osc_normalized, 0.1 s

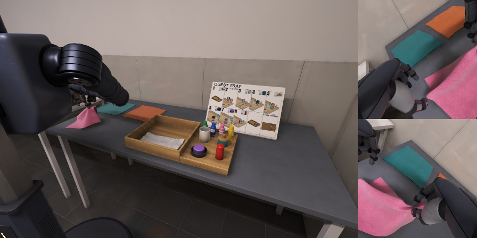R 545 93 143, 6 7 -100, 98 -21 4, 0, tips 13 39 124, 21 53 125, 6 45 62, -10 43 56, -22 42 51. L 617 250 117, -9 -19 -98, -83 55 -3, 29, tips 14 -16 124, 15 -77 126, 7 -43 74, -10 -40 66, -21 -39 59. Base. Camera -449 -551 534, 90 6 -43, 6 -100 -2

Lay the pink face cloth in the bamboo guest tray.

[0.000, 0.000, 0.000, 0.000, 0.000, 0.000, 1.00, 0.000, 0.000, 0.000, 0.000, 0.000, 0.000, 0.000, 0.000, 0.000, 0.000, 0.000, 0.000, 0.000, 0.000, 0.000, -0.003, -0.004, -0.024, -0.025, 0.026, 0.006, 0.43, 0.006, -0.007, 0.000, 0.000, 0.008, -0.007, 0.000, 0.000, 0.000, 0.000, 0.000, 0.000, 0.000, 0.000, 0.000, 0.000, 0.000, 0.000]
